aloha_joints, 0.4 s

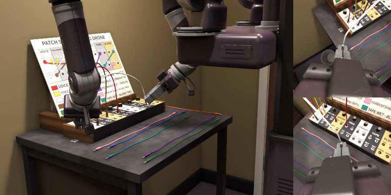R joints -17 51 46 107 -14 -72 -14, 387 -35 104, 61 43 -66, 63 -77 9, 6. L joints 46 56 30 103 -73 -47 -21, 389 306 104, 58 -41 -70, -65 -75 -11, 6. Torso joints 845. Base. Camera -342 953 409, 58 -78 -24, -80 -59 -3
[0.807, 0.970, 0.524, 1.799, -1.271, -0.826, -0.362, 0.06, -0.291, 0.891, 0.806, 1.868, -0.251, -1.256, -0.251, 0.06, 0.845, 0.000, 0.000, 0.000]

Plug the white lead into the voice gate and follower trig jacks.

[0.777, 1.010, 0.578, 1.809, -1.139, -0.982, -0.308, 0.00, -0.530, 0.940, 0.777, 1.773, -0.035, -1.271, -0.021, 0.00, 0.845, 0.000, 0.000, 0.000]
